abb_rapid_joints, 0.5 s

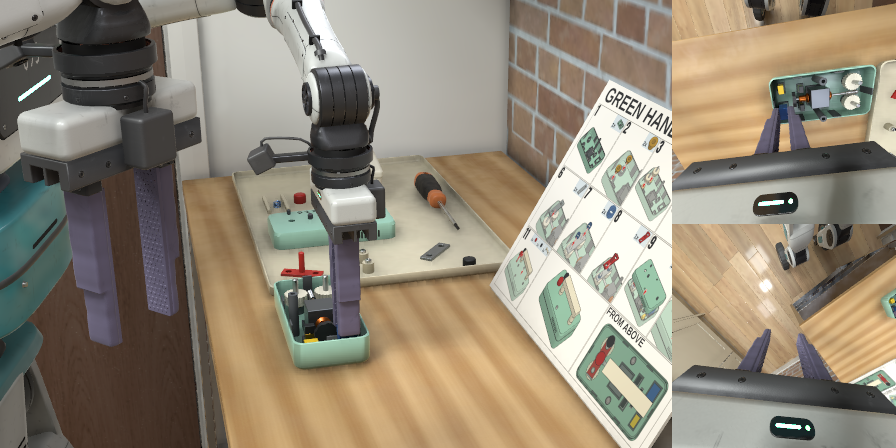R joints 148 74 -123 124 -65 101 -101, 323 -331 236, 0 0 -100, 52 85 0, 49. L joints 100 15 -111 91 100 -72 88, 457 34 49, 0 0 -100, -26 97 0, 15. Torso joints 383. Base. Camera 529 -1031 574, -7 93 -36, 100 6 -3
T_ROB_R: MoveAbsJ [148.1,74.0,-123.3,123.8,-65.1,101.4,-100.7], vmax, fine, tool0;
T_ROB_R: g_MoveTo 48.9;
T_ROB_L: MoveAbsJ [100.5,14.7,-110.7,90.5,100.4,-72.0,87.5], vmax, fine, tool0;
T_ROB_L: g_MoveTo 14.8;
Set_torso [383.3];
Set_base [0.0,0.0,0.0];

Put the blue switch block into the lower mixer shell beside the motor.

T_ROB_L: MoveAbsJ [100.3,14.7,-110.7,90.6,100.2,-72.0,87.7], vmax, fine, tool0;
T_ROB_L: g_MoveTo 0.0;
